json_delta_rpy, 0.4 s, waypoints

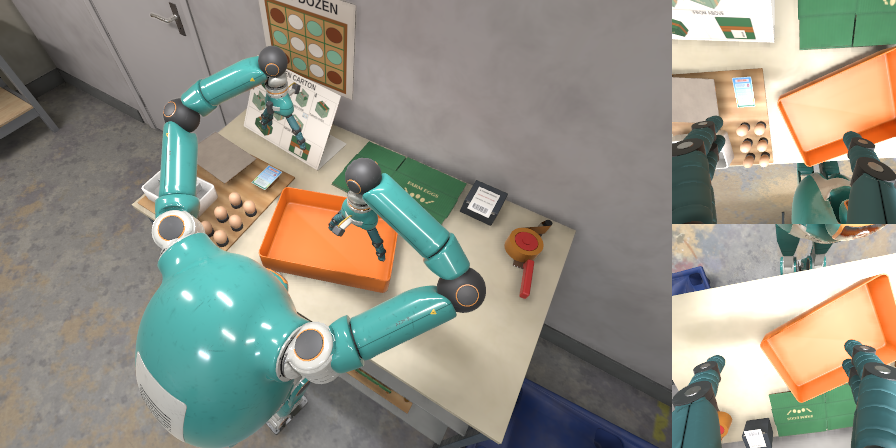R 349 -129 324, 0 1 -100, 0 100 1, 126, tips 0 -75 146, 12 74 147, -12 74 147. L 494 263 339, 0 0 -100, 0 -100 0, 126, tips 0 75 145, 12 -74 147, -12 -74 147. Base. Camera -63 -411 1117, 43 37 -83, 64 -77 -1

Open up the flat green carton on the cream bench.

{"right": {"position": {"x": -0.1, "y": 0.3, "z": -0.1}}, "left": {"position": {"x": -0.2, "y": 0.4, "z": 0.0}}, "base": {"forward": 22.5, "left": -45.7, "turn_left": 0.4}}
